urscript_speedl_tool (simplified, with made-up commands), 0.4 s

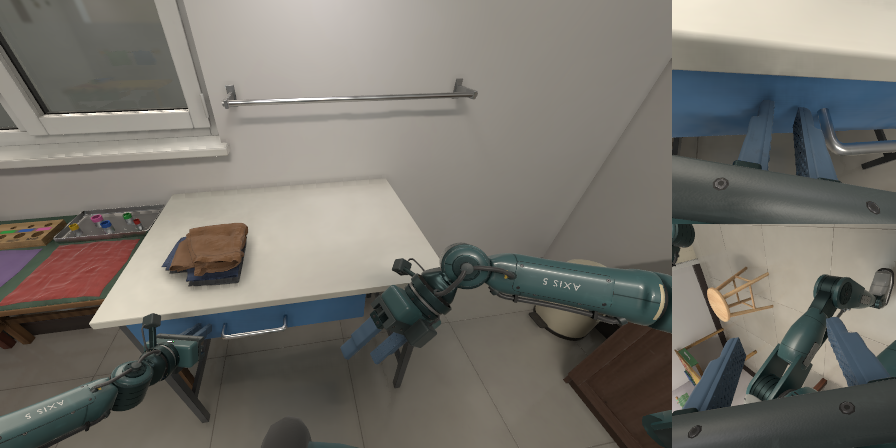R 47 425 220, -67 70 -26, 65 72 25, 70. L -342 622 381, 13 53 84, 99 -7 -11, 18. Base. Camera 1337, 0 60 80, 100 0 0

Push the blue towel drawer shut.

right: speedl(in_tool([0.000, 0.000, 0.000, 0.00, 0.00, 0.00]), a=5)
right: rq_move(92)
left: speedl(in_tool([-0.043, 0.021, -0.090, -0.06, -0.04, 0.00]), a=5)
left: rq_move(173)
set_base([-0.001, 0.000, 0.002])
